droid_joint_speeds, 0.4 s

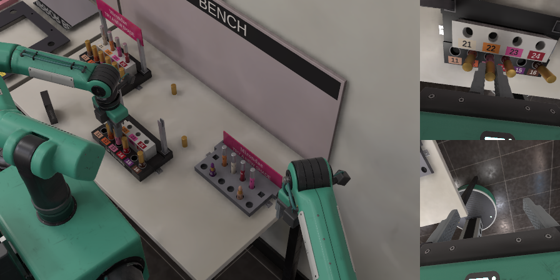R joints 109 62 -86 120 -72 103 -120, 460 -294 282, 0 0 -100, 0 -100 0, 110. L joints 104 83 -111 137 87 -84 58, 370 359 97, 0 -1 -100, 7 -100 1, 16. Torso joints 563. Camera -82 -697 1434, 38 50 -78, 78 -63 -3

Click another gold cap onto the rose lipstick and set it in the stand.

[0.00, 0.00, 0.00, 0.00, 0.00, 0.00, 0.00, 0.00, -0.06, -0.01, -0.03, -0.01, -0.07, 0.06, 0.01, 1.00, 0.000]
